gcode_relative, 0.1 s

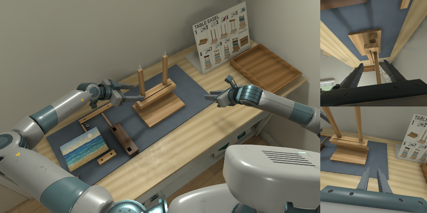R 653 -142 170, 60 34 -72, 50 -86 1, 26. L 693 212 197, 39 -68 -62, 87 50 -1, 77. Base. Camera 9 172 1061, 56 -6 -82, -12 -99 -1

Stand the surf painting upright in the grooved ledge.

M100 (base) 0.0 -0.1 0.1
